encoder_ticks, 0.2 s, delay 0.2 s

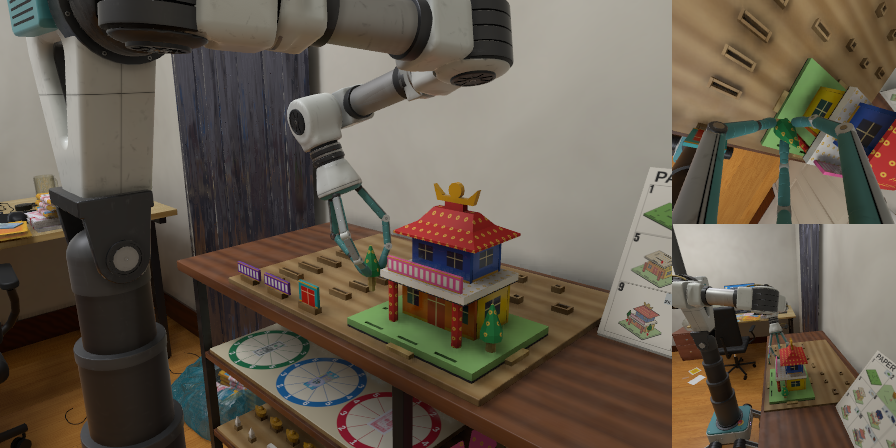R joints 84 18 -105 100 -108 96 -7, 435 -63 97, 11 -37 -92, 0 -93 37, 27, tips 0 -20 199, 17 10 200, -18 11 200. Torso joints 454. Base. Camera -213 -733 432, 63 74 -26, 75 -65 -4
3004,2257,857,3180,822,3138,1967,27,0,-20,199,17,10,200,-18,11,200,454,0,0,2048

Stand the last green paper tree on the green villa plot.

2995,2298,842,3197,803,3120,1965,12,0,-16,198,9,7,198,-10,7,198,454,0,0,2048
